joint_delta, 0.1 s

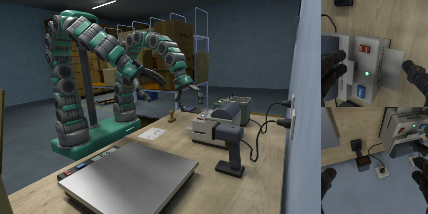R joints 11 -1 -1 28 44 14 -125, 611 -174 283, 66 32 -68, -12 94 32, 116, tips 0 -67 145, 12 66 147, -12 66 147. L joints -16 6 1 21 2 16 13, 675 26 179, 42 -18 -89, -91 -2 -42, 84, tips 0 51 145, 12 -50 147, -12 -50 147. Camera 1009 -758 398, -53 81 -25, 85 53 -5

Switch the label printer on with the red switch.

Rt500500500i500500500m500500500 L521481484509485506497502t500501500i500499500m500499500
